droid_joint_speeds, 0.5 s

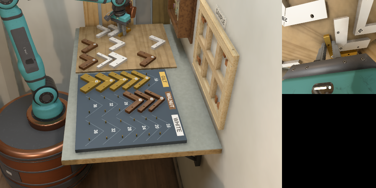R joints -9 -12 117 5 67 -32, 543 95 26, 11 9 -99, -63 77 0, 20. Camera 254 -1600 946, 18 76 -62, 97 -23 0

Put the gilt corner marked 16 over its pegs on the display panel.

[0.00, 0.00, -0.01, 0.00, 0.02, 0.00, 1.00]
